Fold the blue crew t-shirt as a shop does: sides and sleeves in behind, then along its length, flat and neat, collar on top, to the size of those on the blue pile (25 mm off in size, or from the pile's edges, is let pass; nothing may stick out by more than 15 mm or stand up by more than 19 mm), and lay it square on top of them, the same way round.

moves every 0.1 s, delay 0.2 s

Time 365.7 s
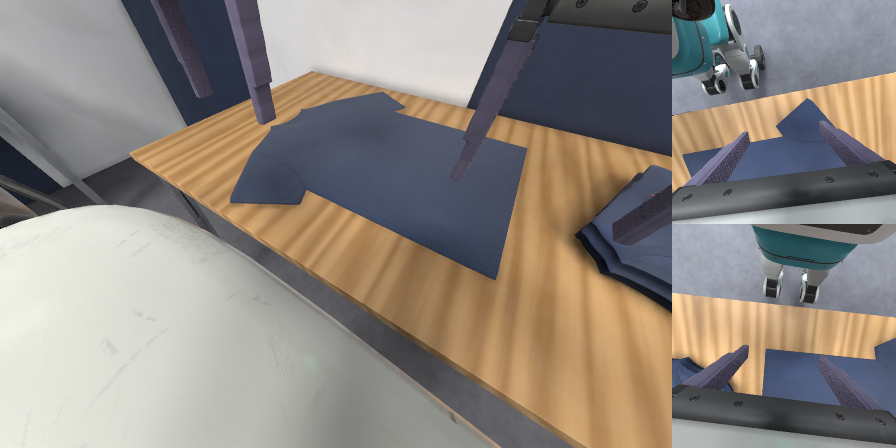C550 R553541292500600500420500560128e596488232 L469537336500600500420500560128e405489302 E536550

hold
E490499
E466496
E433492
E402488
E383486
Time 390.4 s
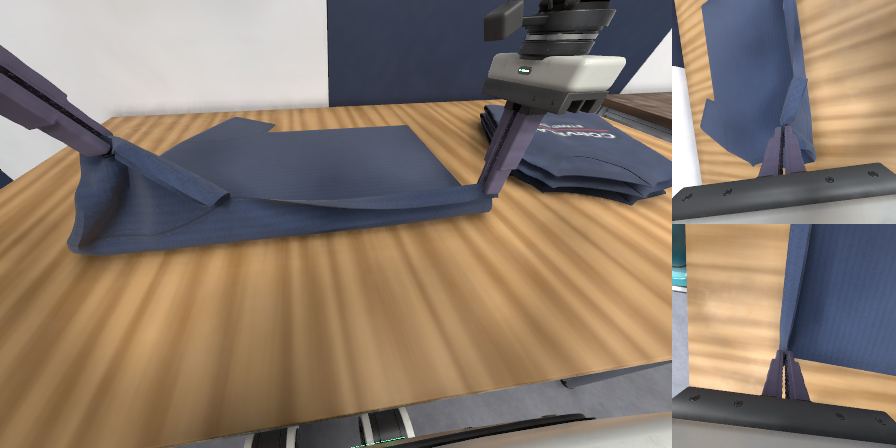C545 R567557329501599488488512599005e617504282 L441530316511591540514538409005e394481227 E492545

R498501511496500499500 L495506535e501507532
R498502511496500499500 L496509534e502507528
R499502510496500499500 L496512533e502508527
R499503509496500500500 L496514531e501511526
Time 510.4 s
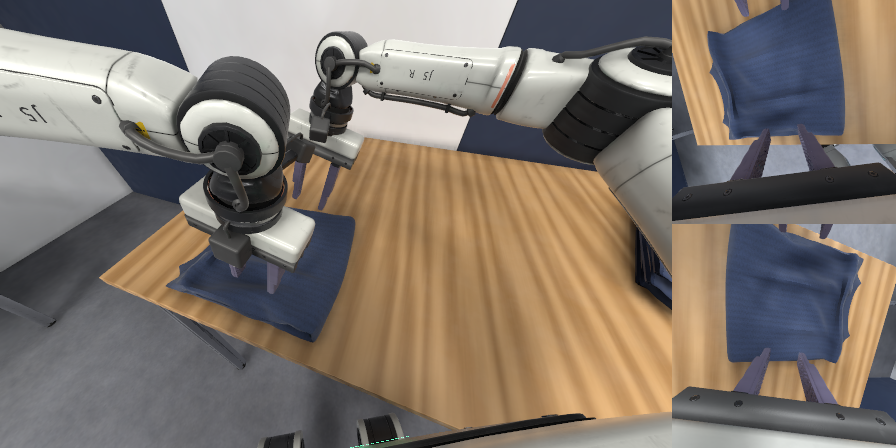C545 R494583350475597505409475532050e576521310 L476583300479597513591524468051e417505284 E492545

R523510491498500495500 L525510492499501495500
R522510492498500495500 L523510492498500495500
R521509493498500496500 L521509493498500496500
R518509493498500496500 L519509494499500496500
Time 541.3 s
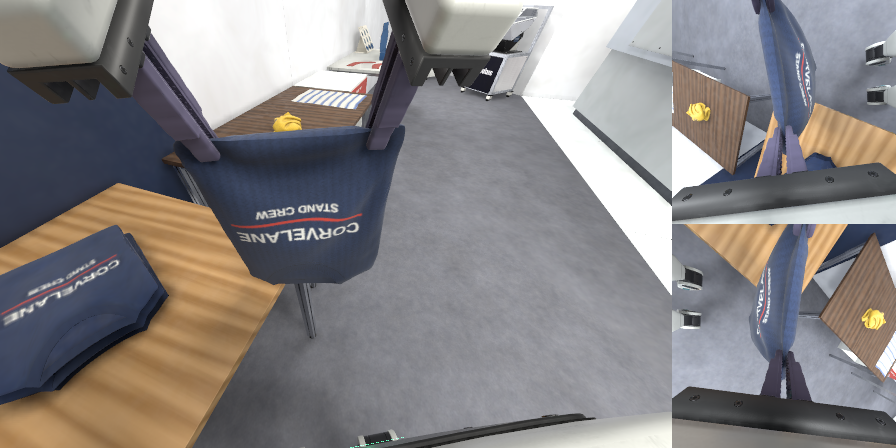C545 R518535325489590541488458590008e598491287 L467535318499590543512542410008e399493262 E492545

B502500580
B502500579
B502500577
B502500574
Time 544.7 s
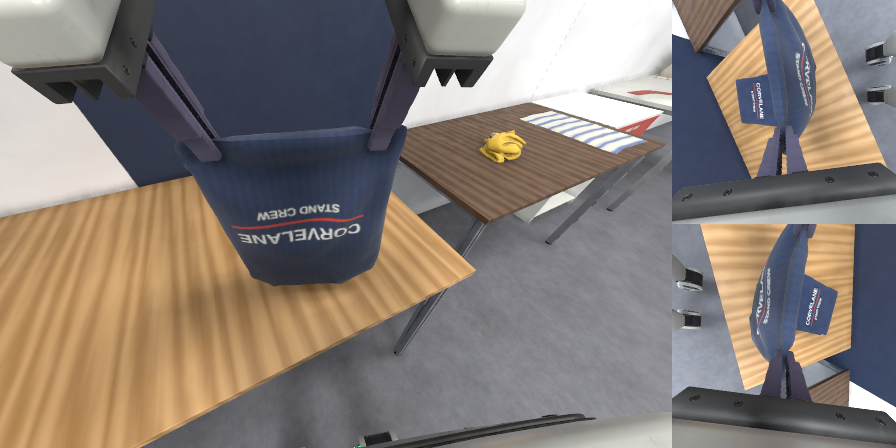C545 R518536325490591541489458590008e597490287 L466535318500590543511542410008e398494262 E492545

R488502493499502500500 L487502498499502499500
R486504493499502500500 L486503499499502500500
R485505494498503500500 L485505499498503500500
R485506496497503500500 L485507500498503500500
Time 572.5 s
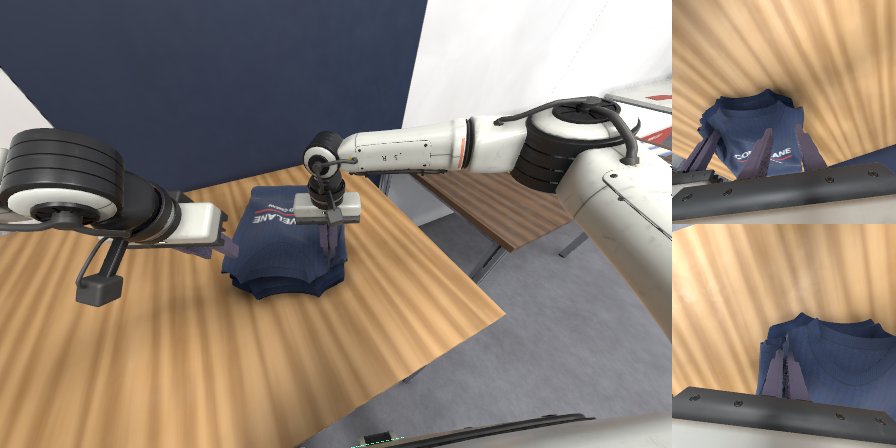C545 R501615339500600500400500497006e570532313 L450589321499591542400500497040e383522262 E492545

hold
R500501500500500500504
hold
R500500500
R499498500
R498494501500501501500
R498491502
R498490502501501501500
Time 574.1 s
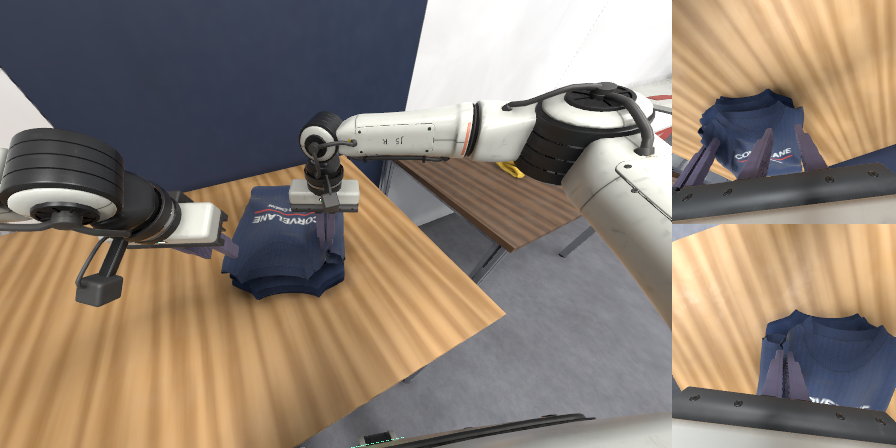C545 R500608340499600501400499500006e570529312 L450589321499591542400500497040e383522262 E492545

R500503500
R500505500500499500500
R499507500
R498508499500498500500
R498509499
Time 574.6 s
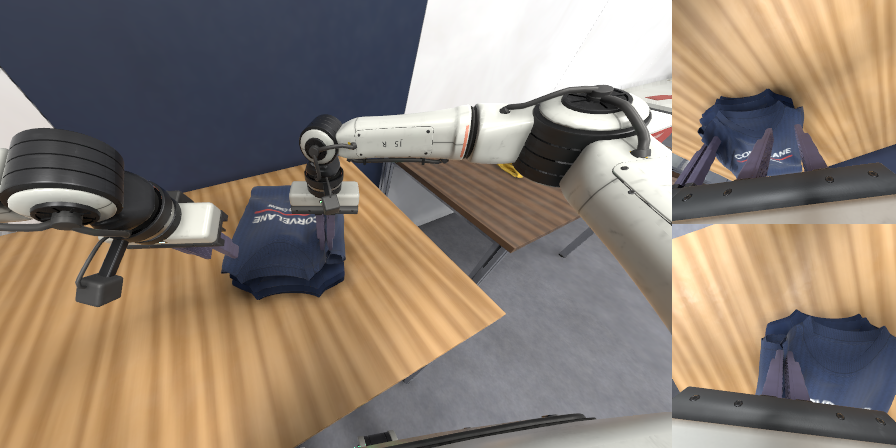C545 R499610340499600501400499500006e569530313 L450589321499591542400500497040e383522262 E492545

R499509499500499499500
R499508499499499499500e496501500
R499506500
hold
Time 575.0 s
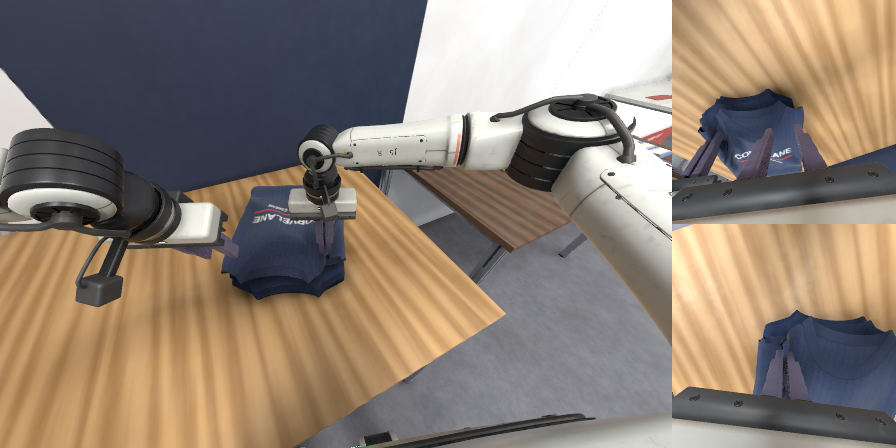C545 R499613339500600500400500497006e568531313 L450589321499591542400500497040e383522262 E492545

hold
hold
hold
R500501500500499500511
hold
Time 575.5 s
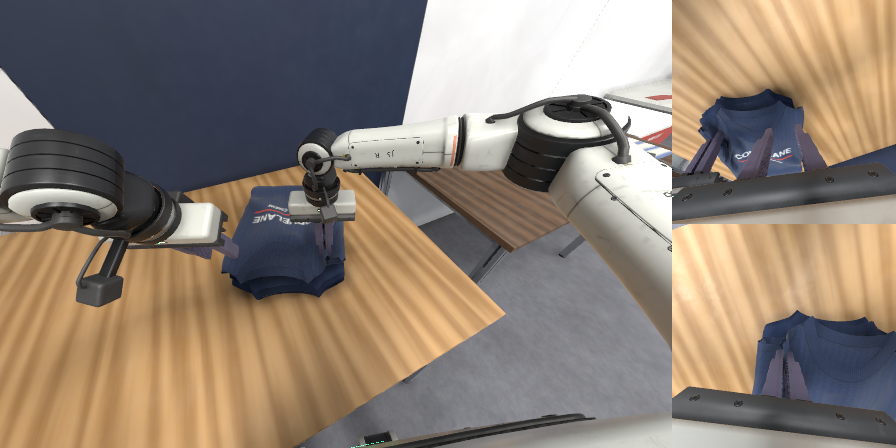C545 R499614340500600500400500497006e567531313 L450589321499591542400500497040e383522262 E492545

R500501499
hold
R500499500
R500496500
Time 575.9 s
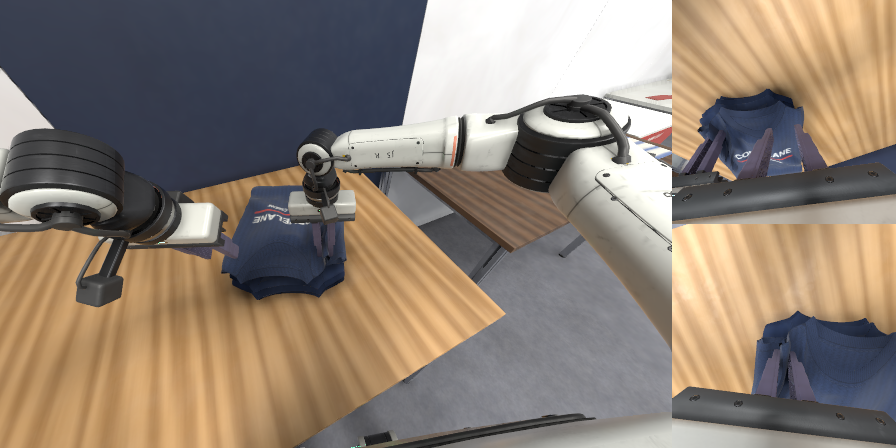C545 R499614339500600500400500496017e567531313 L450589321499591542400500497040e383522262 E492545

R500493500
R500492500
R500492500
R501492500
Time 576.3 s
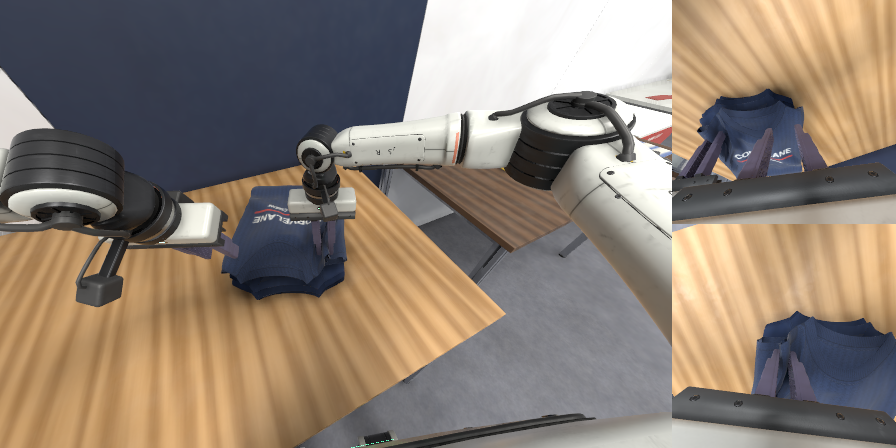C545 R499612339500600500400500496017e568530313 L450589321499591542400500497040e383522262 E492545

R501494501
R500496501
hold
hold
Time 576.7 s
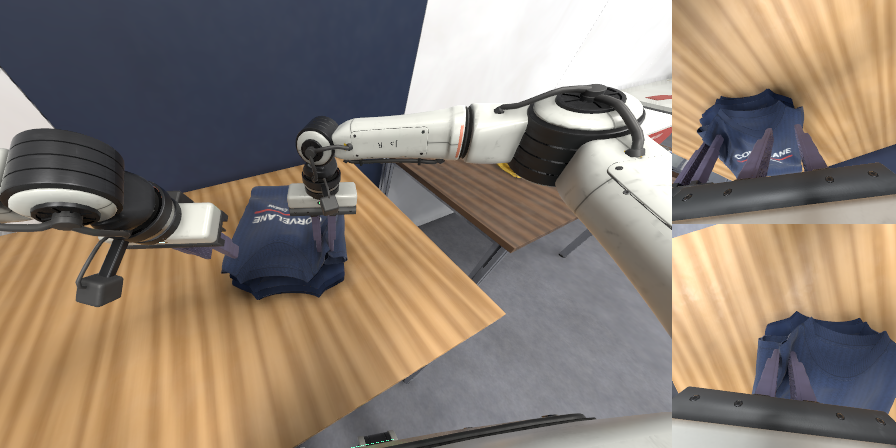C545 R499609339500600500400500496017e568529313 L450589321499591542400500497040e383522262 E492545

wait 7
R500500500500500500494
hold
hold
hold
hold
R500500500500500500497
hold
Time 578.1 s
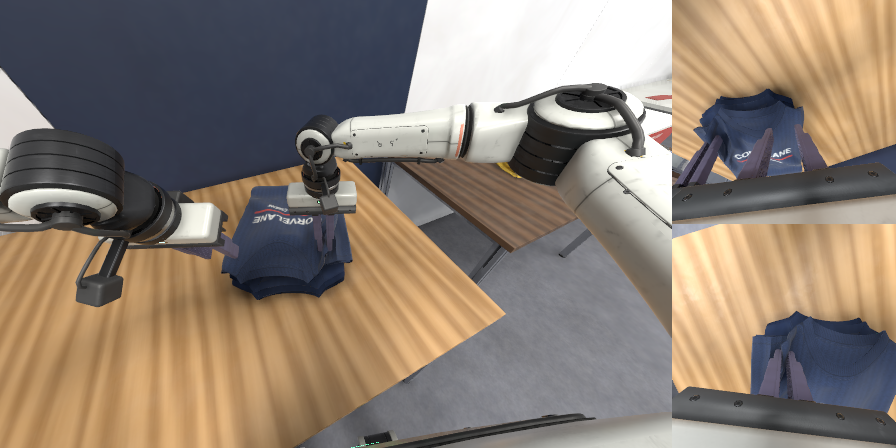C545 R499609339500600500400500496011e568529313 L450589321499591542400500497040e383522262 E492545

R500500500500500500497
hold
hold
hold
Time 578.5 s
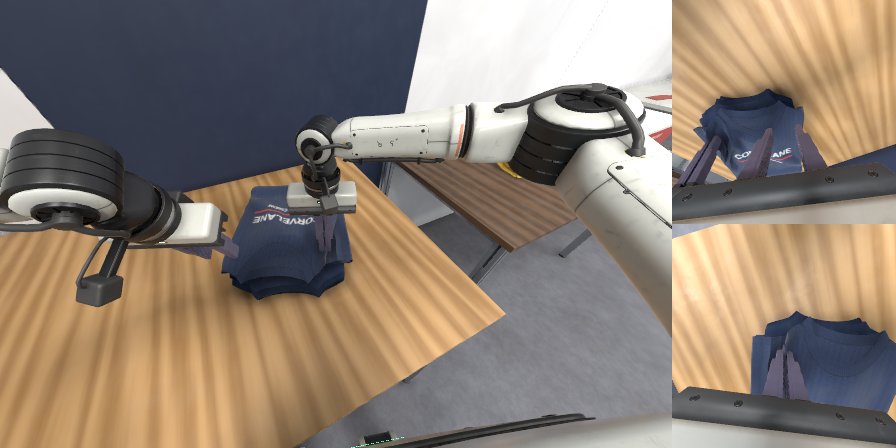C545 R499609339500600500400500496004e568529313 L450589321499591542400500497040e383522262 E492545

hold
R500500500500500500504
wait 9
R499496502501501501500
R499492505501503501500
R498490507501504501500
R497489508501505501500
R496487509501505502500
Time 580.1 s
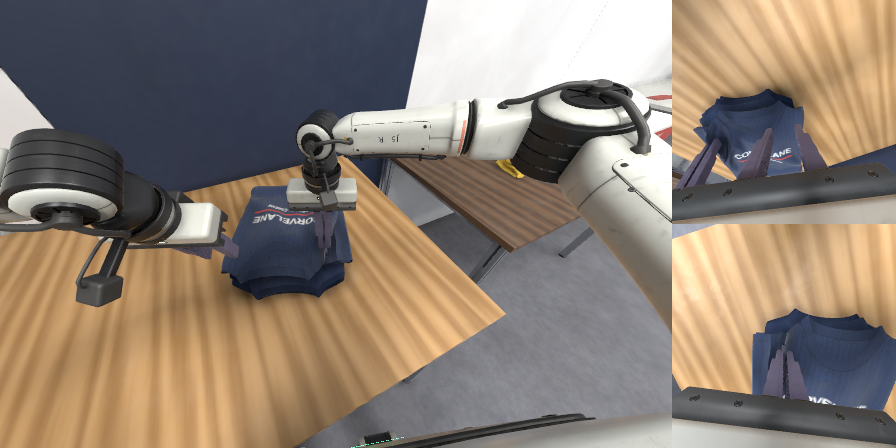C545 R498606341499600501400499500004e568528312 L450589321499591542400500497040e383522262 E492545

R496485511501506502500
R496484512501507502500
R495484512502507502500
R493484512502507503500
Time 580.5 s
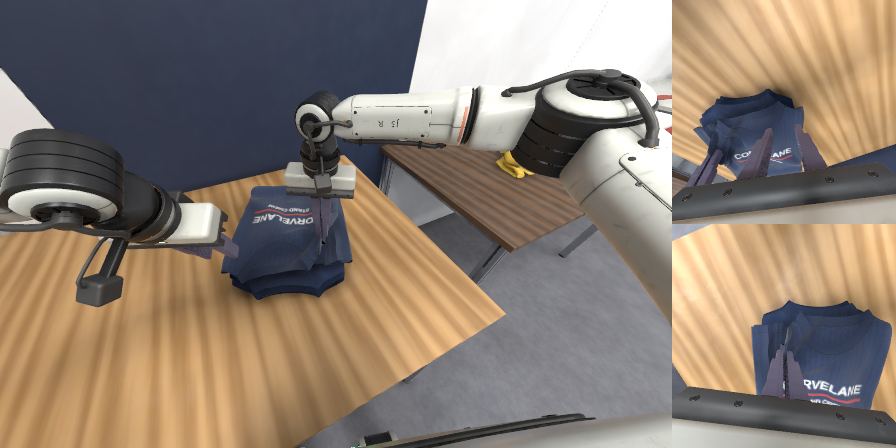C545 R497600346496600503401496509004e567525312 L450589321499591542400500497040e383522262 E492545

R492483512502507503500
R491482512501507503500
R489483511501508503500
R488484510502508503500
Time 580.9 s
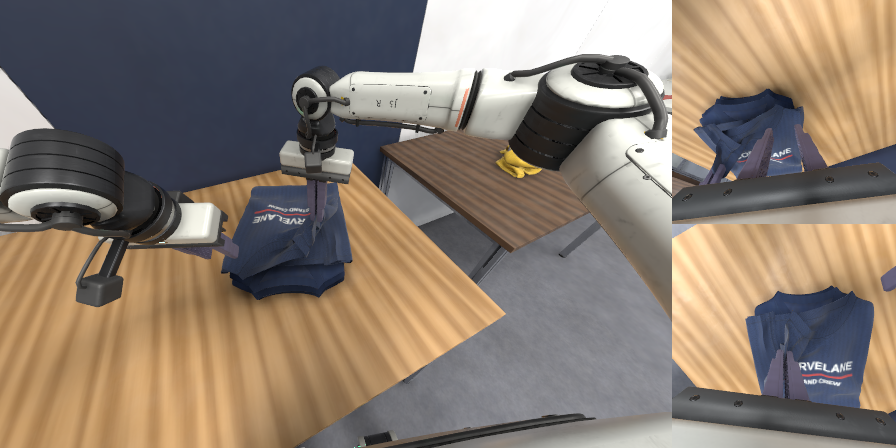C545 R493592351492600506402491520004e564523312 L450589321499591542400500497040e383522262 E492545

R488485510502507503500
R488486509501506503500
R488487508501506502500
R489488506502506502500
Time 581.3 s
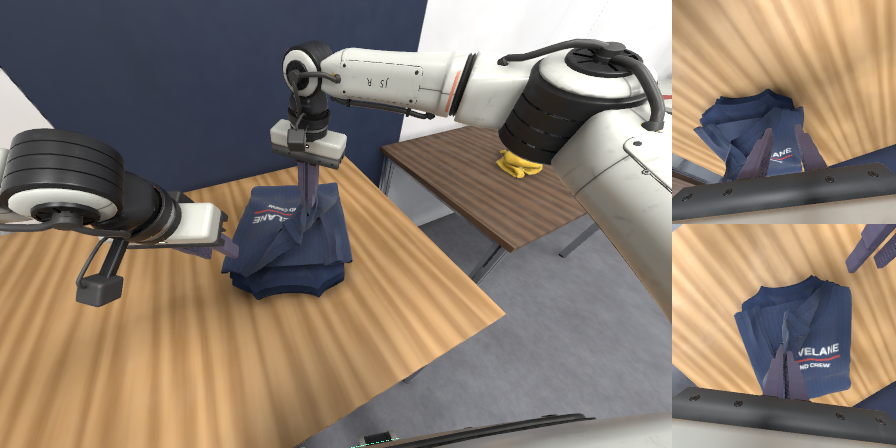C545 R488585356489599509406487530004e560521311 L450589321499591542400500497040e383522262 E492545

R490490505502505502500
R491492505501504502500
R493494504500503501500
R496496502
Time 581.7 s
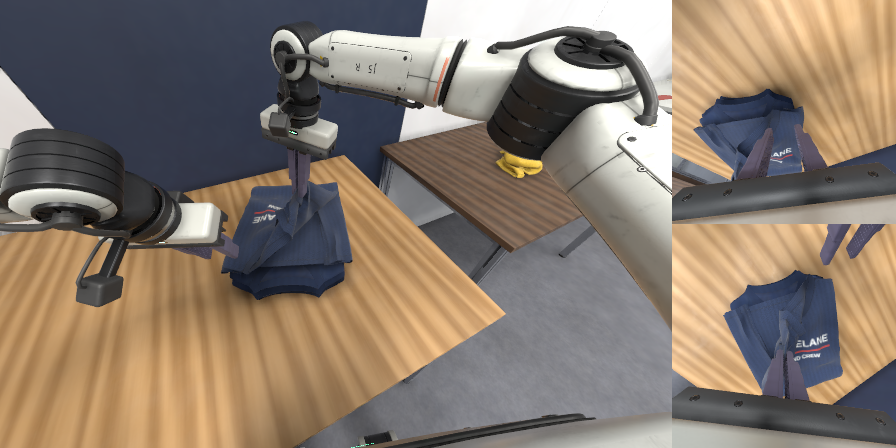C545 R483581358487598511409484537004e555519310 L450589321499591542400500497040e383522262 E492545

hold
hold
hold
hold
hold
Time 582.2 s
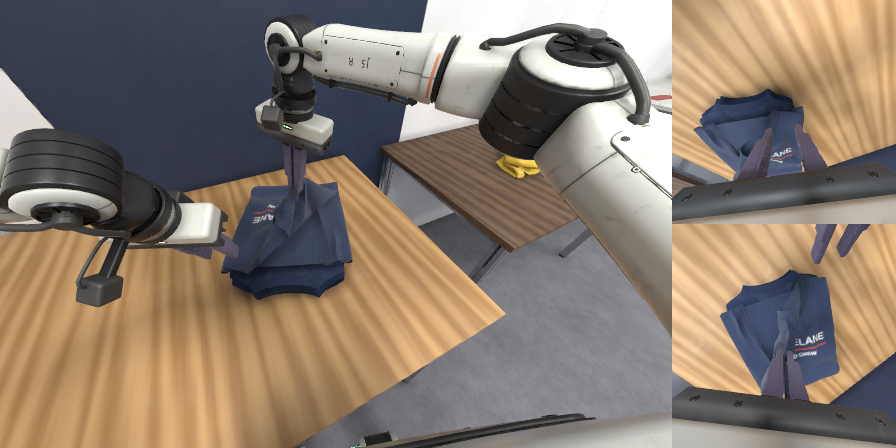C545 R482580359487598512409483538004e554519310 L450589321499591542400500497040e383522262 E492545

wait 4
R499500501 L505500498501500500503
L512500496
R499500501 L517500494501500500500
R498500502 L519500494501500500500
R497500502 L521501495502500500500
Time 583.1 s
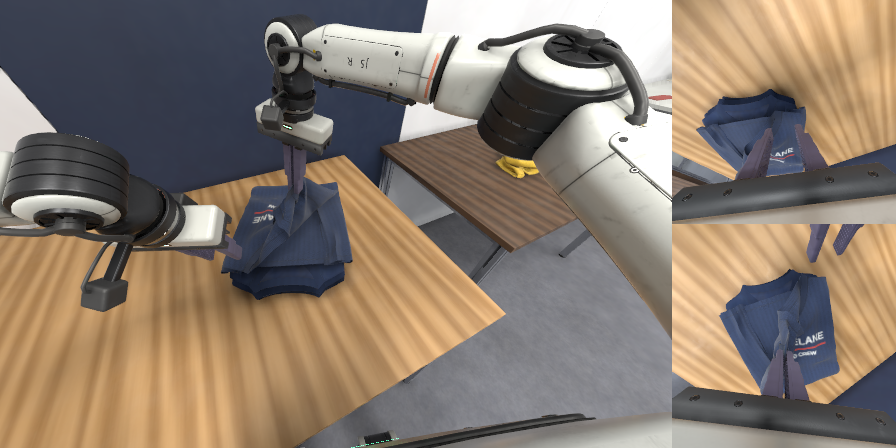C545 R482580359487598511409483538004e553519310 L453589319499590543400500497043e385521265 E492545

R497500502 L523501495
R497500502 L525501496502500500500
R497500503 L526501497
R497500503 L527502499502500500500
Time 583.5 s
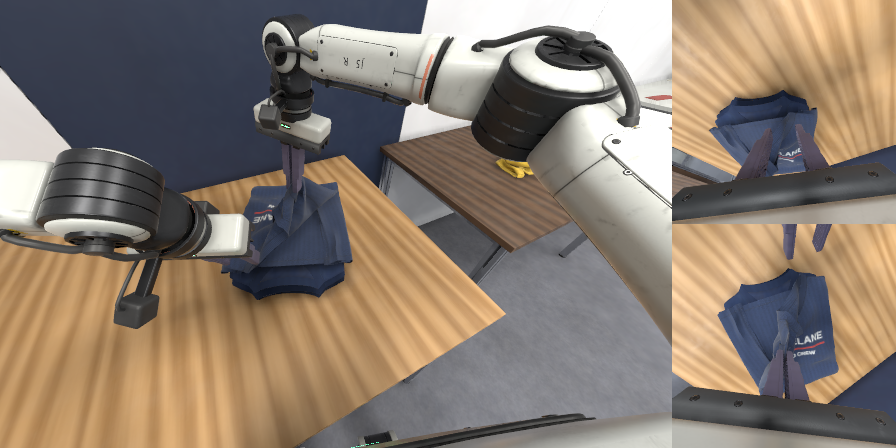C545 R481580360487598511409483538004e551519310 L463590317498589545400500496043e392519273 E492545

R498500502 L527502503502500500500e527495520
R498501502500500501500 L527502507502500500500e525495518
R498500502 L527504510503501500500
R498500502 L528507513503501500500
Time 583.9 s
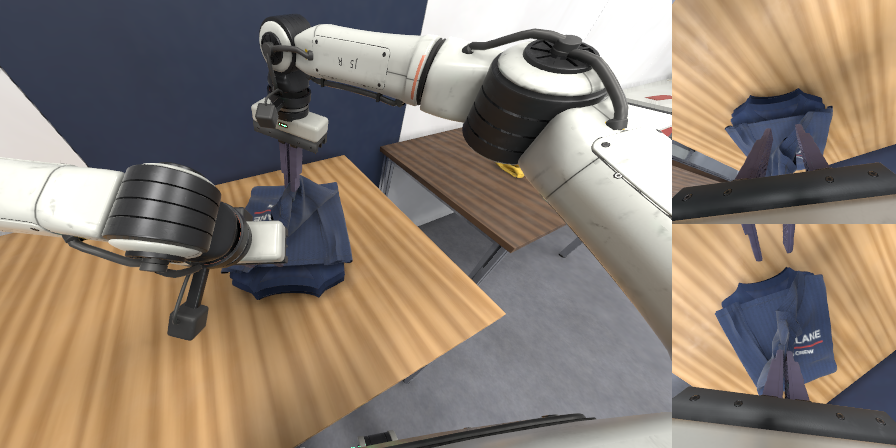C545 R480580361487598511409483538004e549520309 L475590317498588548400500496043e404517282 E492545

L529510516503500500500
L528512518503500499500
L527513519503500499500
L524514519504500500500
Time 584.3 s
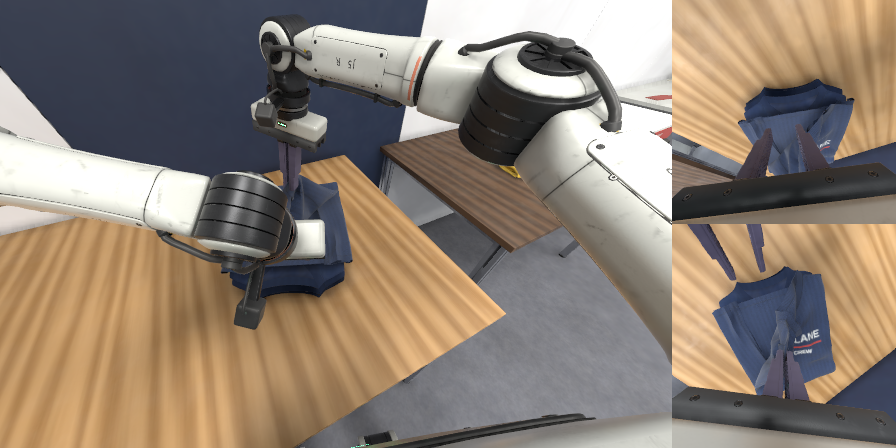C545 R479580362486598511409483538004e549520309 L488594324498586552400499496043e417520289 E492545

L520514519504501500500
L515513519503501500500
L510512518502500500500
L507511520
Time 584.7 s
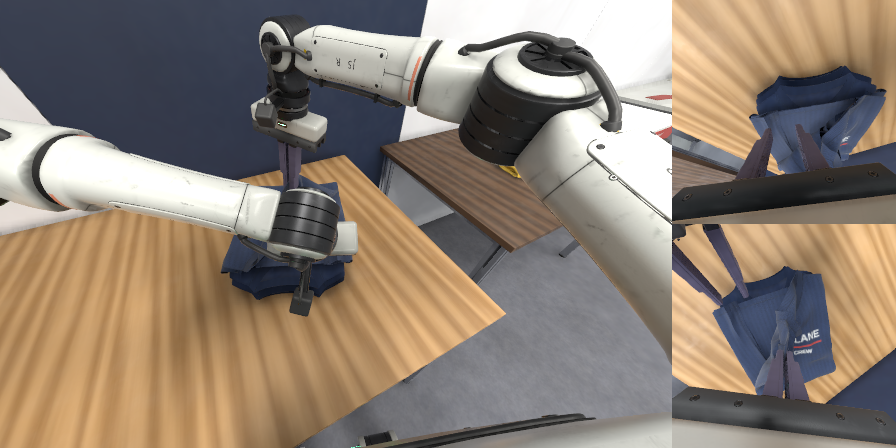C545 R479580362486598511409483538004e549520309 L498600332498583556400500497043e427524294 E492545

L505511521501500500500
L502511522
L500510522502501500500
L499508521
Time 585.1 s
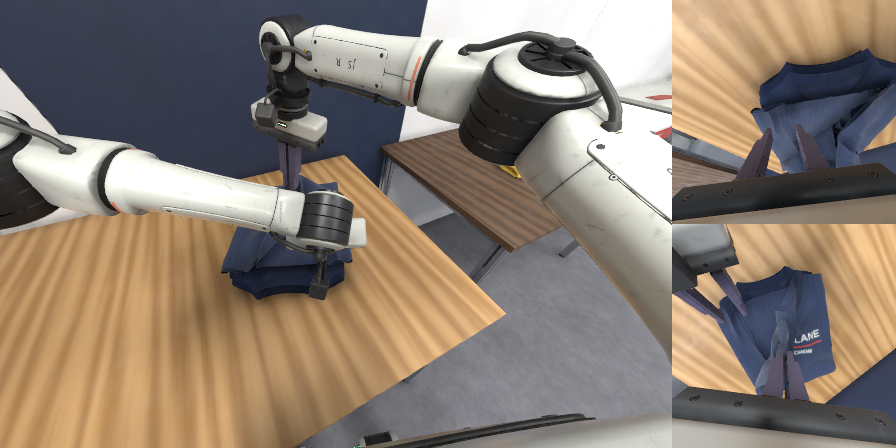C545 R479580362486598511409483538004e549520309 L501605341497582557400499496043e431528295 E492545

L498507519501500501500
L497507516
L498506513501500500500
L498503507
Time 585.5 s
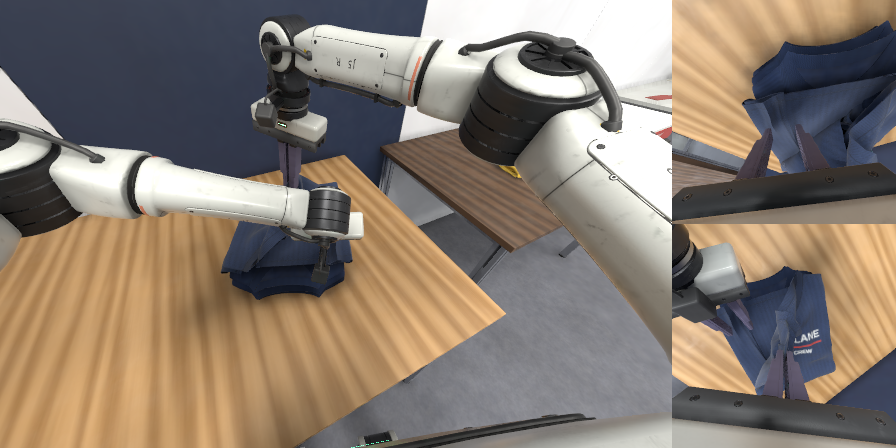C545 R479580362486598511409483538004e549520309 L500609350496581558400498497043e433531296 E492545

hold
L500500500
hold
hold
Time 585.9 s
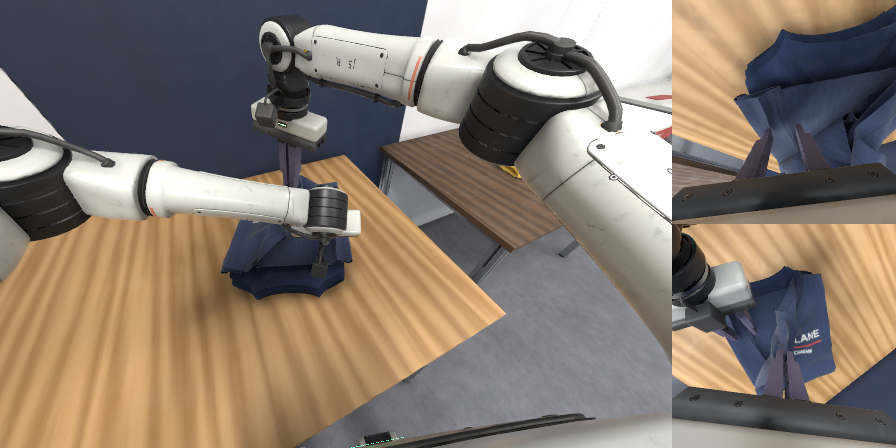C545 R479580362486598511409483538004e549520309 L499610353497581559400498497043e433532296 E492545

L500501500
L500503500
L500504500
L500505500
L501506500
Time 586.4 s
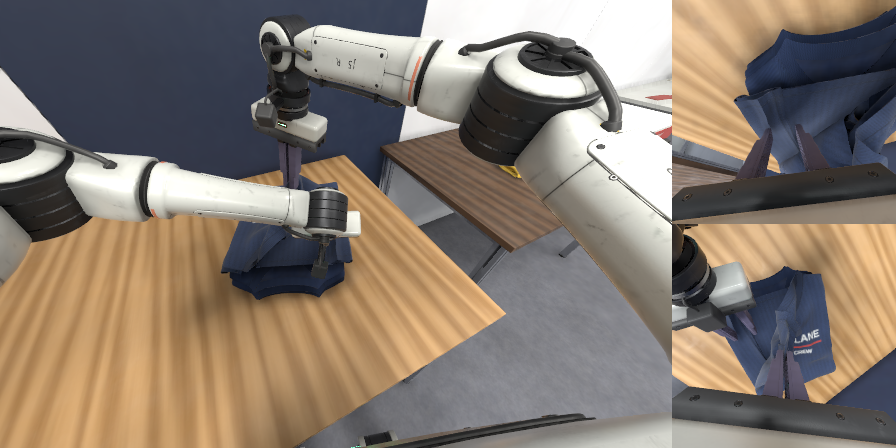C545 R479580362486598511409483538004e549520309 L500611353497581559400498497043e433532296 E492545

L501506500
L500504500
L499503500
L500502500
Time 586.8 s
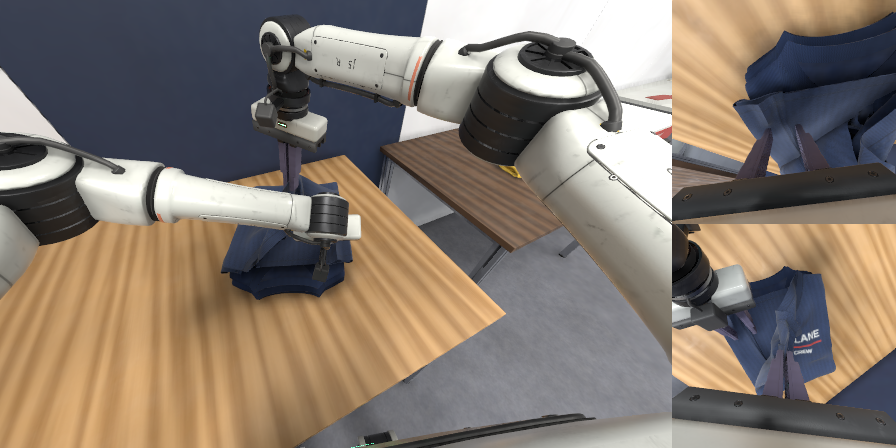C545 R479580362486598511409483538004e549520309 L500614353497581559400498497043e433534296 E492545

L500501500499500500500
L500501500499500500497
hold
hold
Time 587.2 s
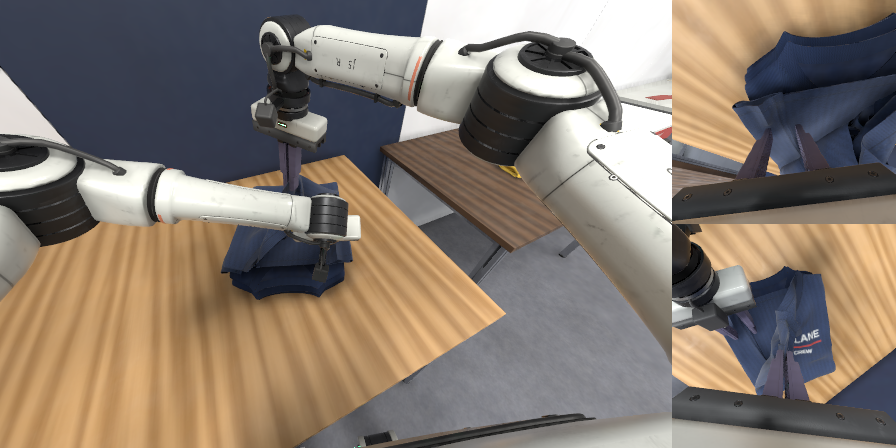C545 R479580362486598511409483538004e549520309 L500614353497581559400499497043e433534296 E492545

L500501500500500500496
hold
L499501501500500501503
hold
hold
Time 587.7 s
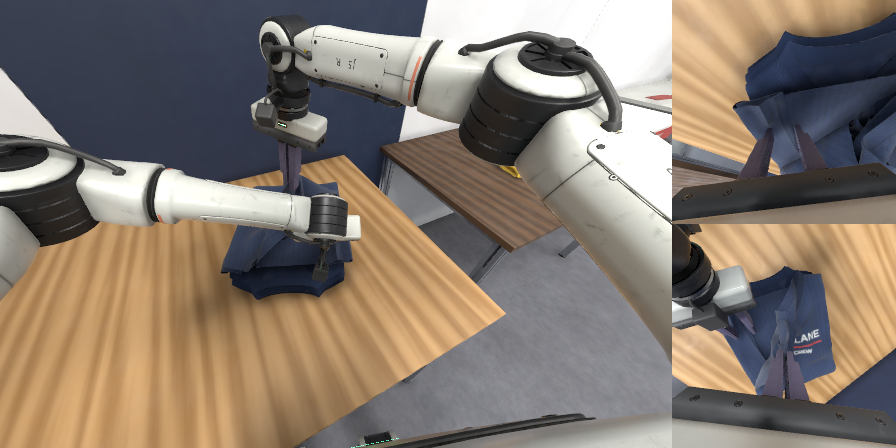C545 R479580362486598511409483538004e549520309 L500614353497581559400499497039e433534296 E492545

L500501500
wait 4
L503501500500500500494
L505502500
L505502500500500500494
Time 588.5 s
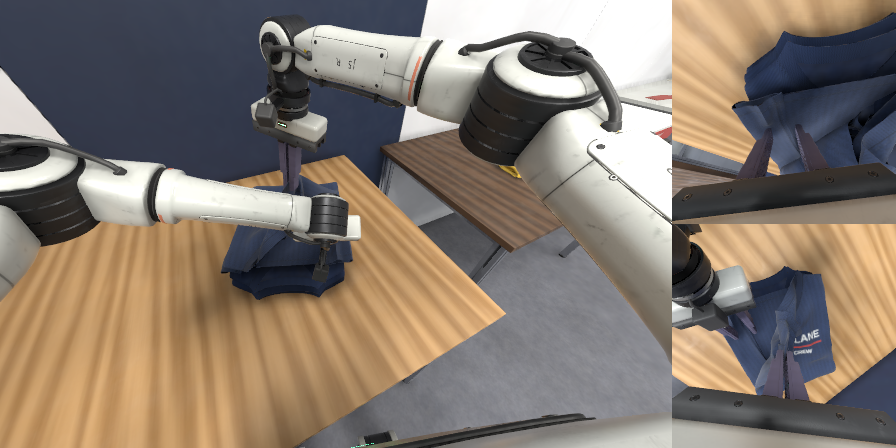C545 R479580362486598511409483538004e549520309 L500614353497581559400498497042e434534296 E492545

hold
hold
L500502500499500500494
hold
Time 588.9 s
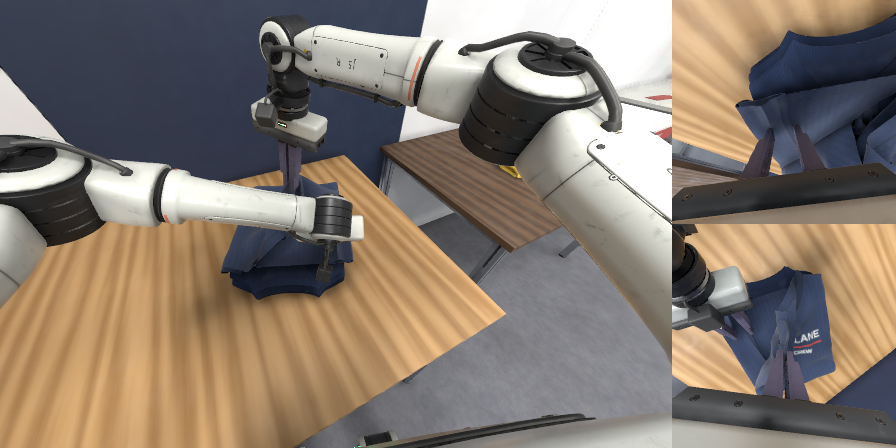C545 R479580362486598511409483538004e549520309 L501614353497581559400498496035e435534296 E492545

L499502500500500500497
hold
hold
hold
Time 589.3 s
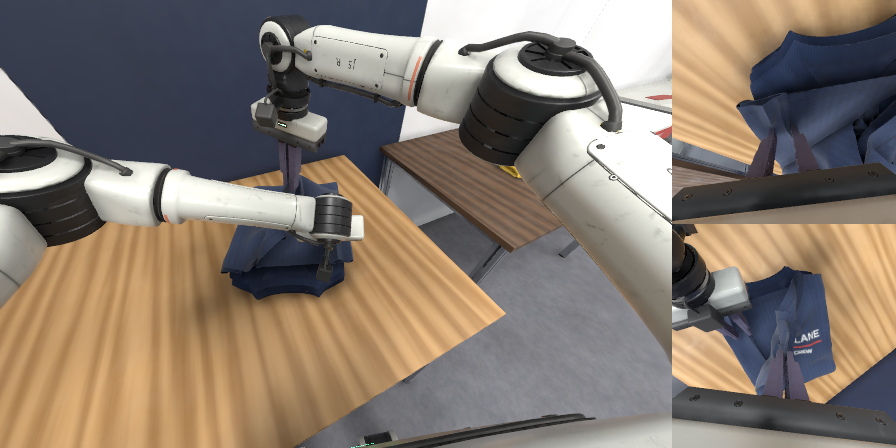C545 R479580362486598511409483538004e549520309 L501614353497581559400499497027e434534296 E492545

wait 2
L502502500499500501494
L504502501499500502500
L504502500499500502494
L502502500
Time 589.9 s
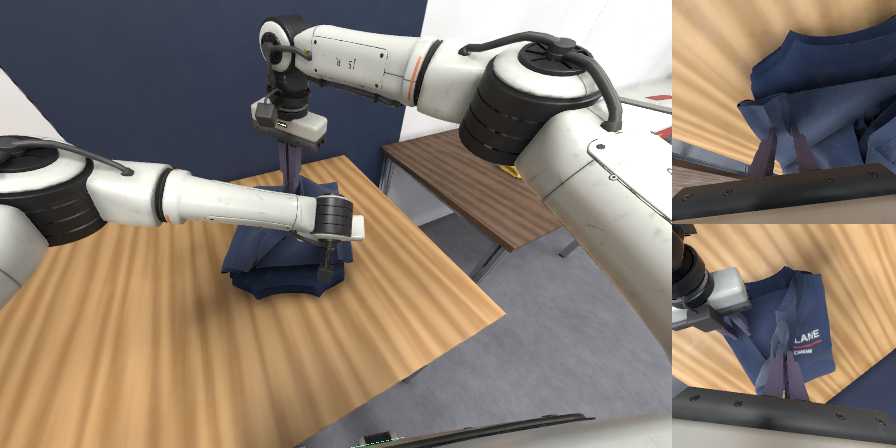C545 R479580362486598511409483538004e549520309 L502614353496581559400498497026e436534297 E492545

L500502500500500500495
L500502500
hold
hold
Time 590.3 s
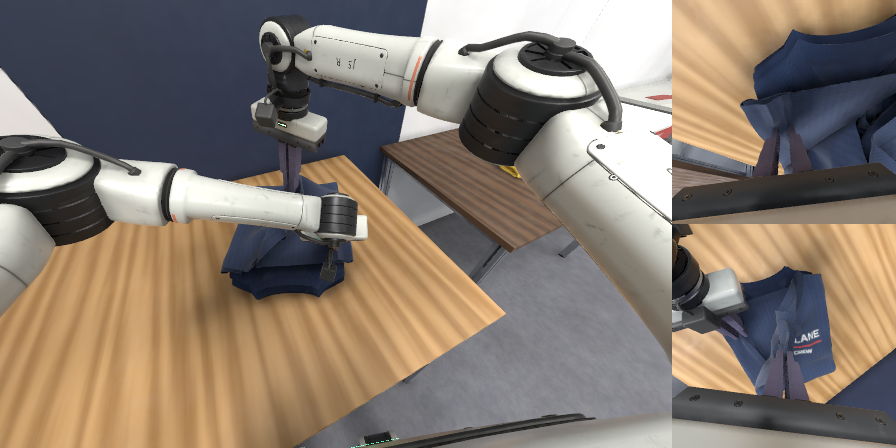C545 R479580362486598511409483538004e549520309 L503614353496581559400498497016e437534297 E492545

hold
hold
L502502500499500500494
L504503500
L504503500499500500494
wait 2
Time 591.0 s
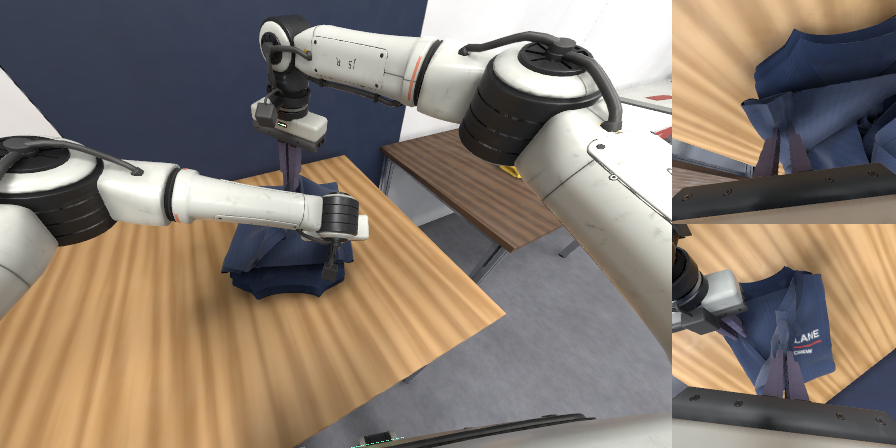C545 R479580362486598511409483538004e549520309 L504614353496581558400498497015e438534297 E492545

L500503499500500500497
hold
L500503499499500500497
hold
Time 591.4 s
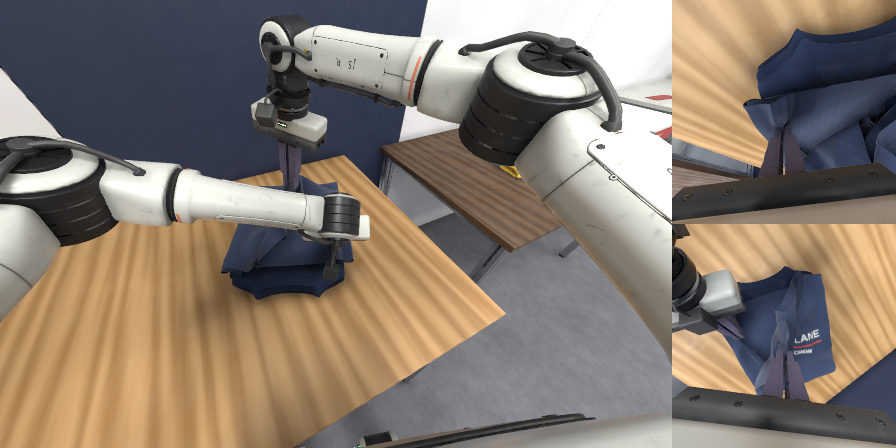C545 R479580362486598511409483538004e549520309 L504614353497581559400498497004e438535297 E492545

hold
L500503500500500500504
hold
hold
hold
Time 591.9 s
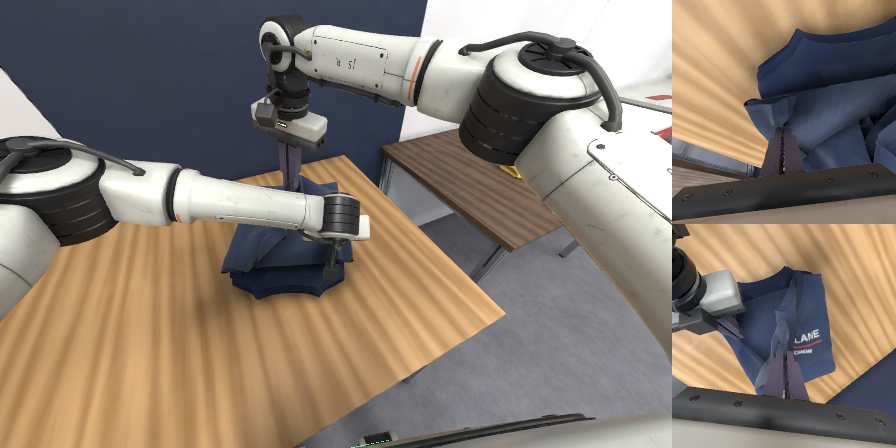C545 R479580362486598511409483538004e549520309 L504614353497581559400498497003e438535297 E492545

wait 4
L499500500
L499497500
L498494500
L497493501500501500500
L496494502500502500500
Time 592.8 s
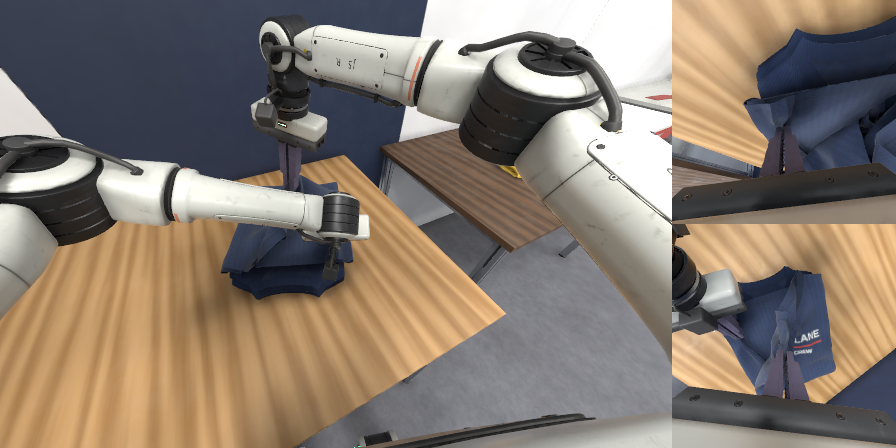C545 R479580362486598511409483538004e549520309 L504613353497581558400498497004e437534297 E492545

L495496502500503500500
L494497502500503500500
L493498502500503500500
L492498502500503500500
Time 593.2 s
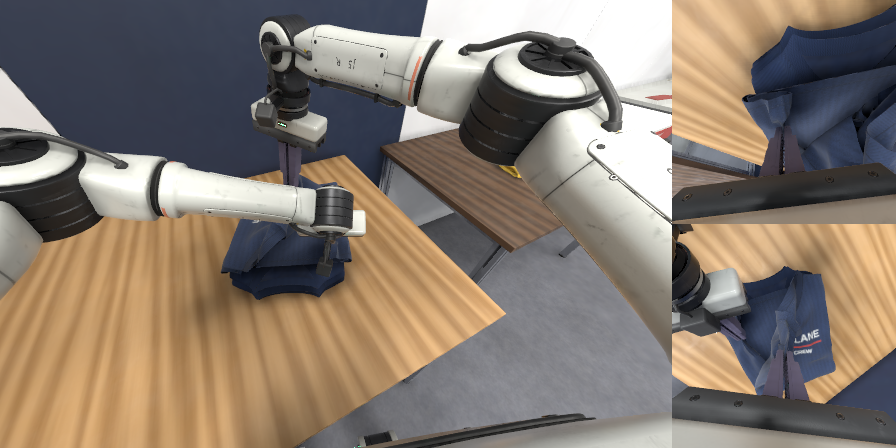C545 R479580362486598511409483538004e549520309 L502611354499581558400498500004e433532296 E492545

L493499502500502500500
L493500502500502500500
L495500502
L497499501
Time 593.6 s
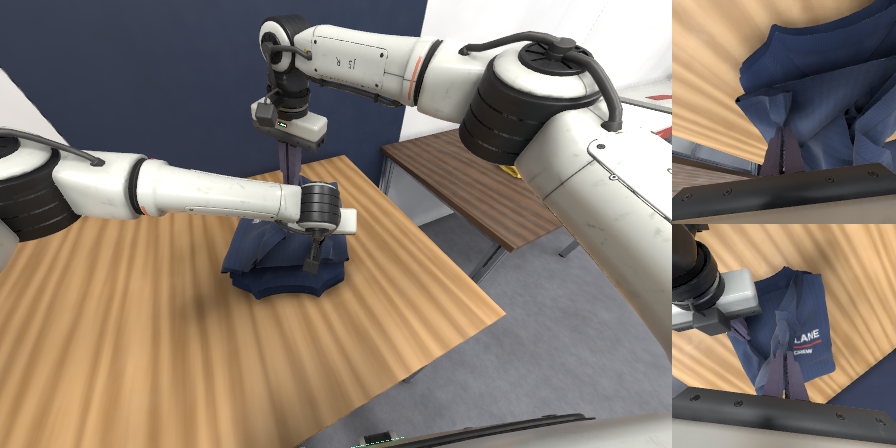C545 R479580362486598511409483538004e549520309 L499611355501581558400498504004e429532295 E492545

L499500500
hold
hold
L500500500
hold
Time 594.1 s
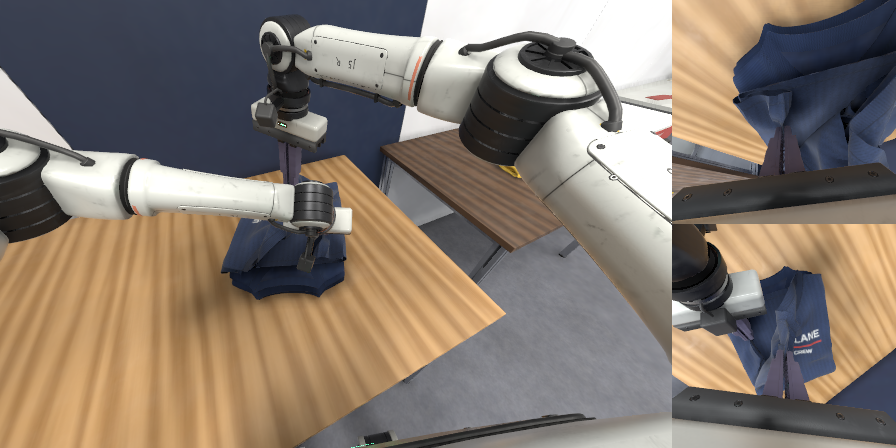C545 R479580362486598511409483538004e549520309 L497610355501581558400498505004e428531295 E492545

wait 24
L498500500500501500500
L495500501500502500500
L494500501500502500500
L493501501500502500500
L493501502501502500500
L493501502501503500500
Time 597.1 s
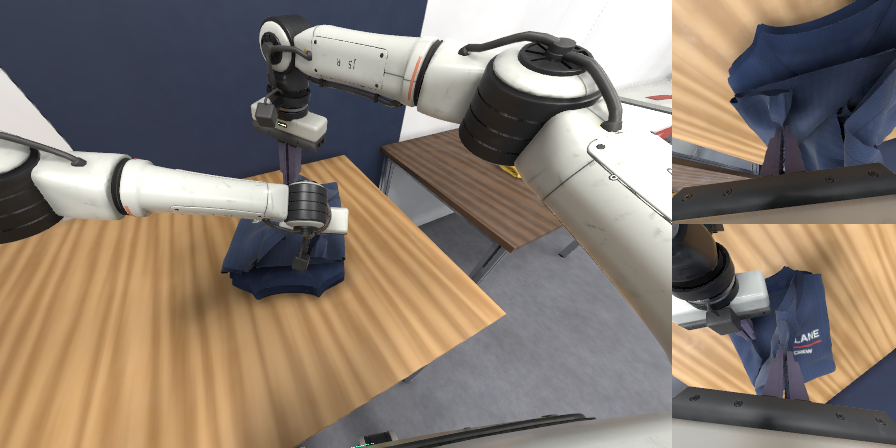C545 R479580362486598511409483538004e549520309 L496611355503581558400498507004e425531294 E492545

L494502501
L495503500500502500500
L496505500
L496506501500501500500
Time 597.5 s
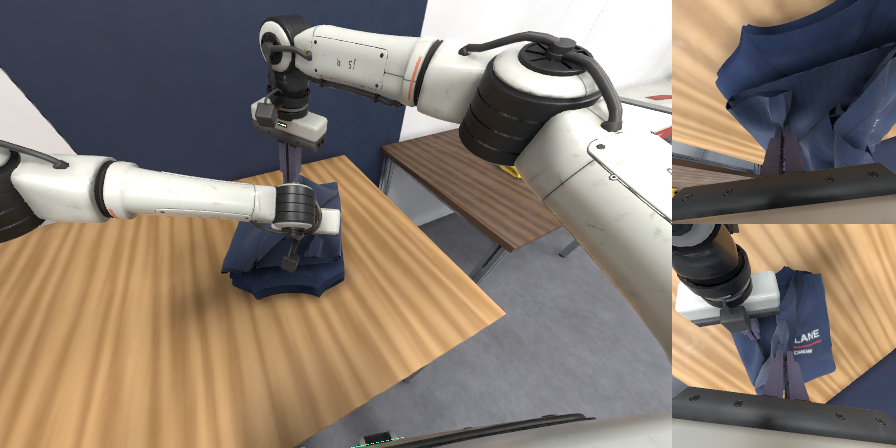C545 R479580362486598511409483538004e549520309 L493611356505581559401498511004e422532293 E492545

L497506501
L499505500500501500500
hold
hold
